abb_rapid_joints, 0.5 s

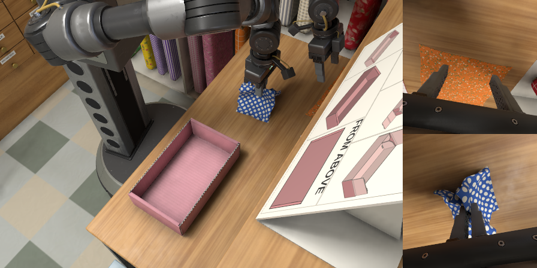R joints 113 -3 -126 101 -50 16 25, 476 -24 63, 0 0 -100, -22 -97 0, 7. L joints 110 7 -128 84 -50 9 -25, 635 99 81, 26 -5 -97, 25 97 1, 73. Torso joints 628. Base. Camera 647 -710 887, -27 49 -83, 92 38 -8
T_ROB_R: MoveAbsJ [112.8,-2.7,-126.0,101.2,-49.7,15.8,25.1], vmax, fine, tool0;
T_ROB_R: g_MoveTo 6.7;
T_ROB_L: MoveAbsJ [109.5,7.2,-128.2,84.5,-49.8,8.6,-25.4], vmax, fine, tool0;
T_ROB_L: g_MoveTo 73.5;
Set_torso [627.8];
Set_base [0.0,0.0,0.0];

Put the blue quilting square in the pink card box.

T_ROB_R: MoveAbsJ [115.1,-2.0,-124.5,101.9,-50.7,17.9,25.3], vmax, fine, tool0;
T_ROB_R: g_MoveTo 4.6;
Set_base [-0.1,0.0,0.0];
